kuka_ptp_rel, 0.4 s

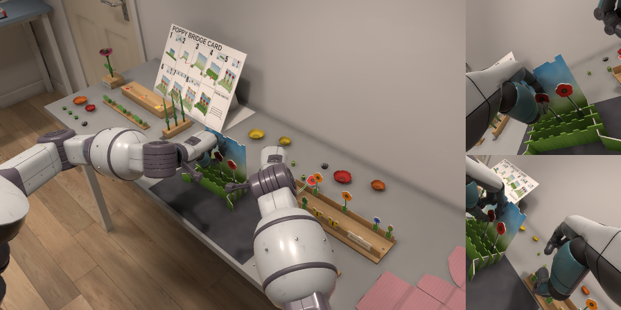R joints 114 34 -74 104 59 -46 28, 815 96 141, 26 28 -92, 61 69 38, 18, tips 24 32 133, 25 85 135, 8 55 92. L joints 89 54 -52 130 13 -104 77, 733 281 109, 37 19 -91, -79 -45 -42, 0, tips 25 -63 148, 30 -95 155, 8 -54 93. Torso joints 289. Base. Camera 322 -577 922, 37 67 -64, 85 -52 -4

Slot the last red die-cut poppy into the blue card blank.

R: PTP_REL {A1 0.38, A2 -2.27, A3 1.83, A4 -6.98, A5 14.40, A6 -0.78, A7 -16.60}
R: GRIP(13.2)
R: SET_thumb({thumb_x -0.5, thumb_y 4.2, thumb_z -0.6})
R: SET_index({index_x 0.2, index_y -2.7, index_z -1.2})
L: PTP_REL {A1 0.35, A2 -0.07, A3 0.53, A4 0.03, A5 1.44, A6 -0.39, A7 -0.45}
L: SET_thumb({thumb_x -0.4, thumb_y 1.0, thumb_z 0.3})
SET_torso({t1 0.9})
